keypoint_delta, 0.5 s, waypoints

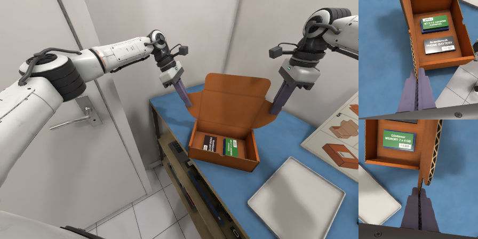R 350 297 382, -1 100 -2, 28 3 96, 2. L 42 325 467, 48 86 -16, -27 -2 -96, 2. Base. Camera 1333, 0 67 75, 100 0 0

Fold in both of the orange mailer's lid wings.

R485501474495500515509499495 L502499430510501581486500571 B500500500
